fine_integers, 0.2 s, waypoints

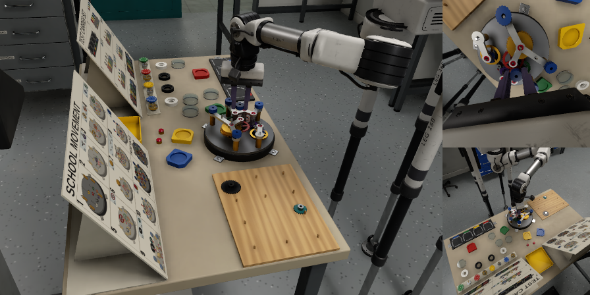R 615 -43 114, 0 0 -100, 95 -31 0, 23. Base. Camera 920 881 702, -21 -77 -61, -97 24 4
61487,-4329,11361,25424,18444,-63,2314,0,0,0

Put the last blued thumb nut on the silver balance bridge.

59718,1231,11261,22234,22203,-194,33,-3,14,3
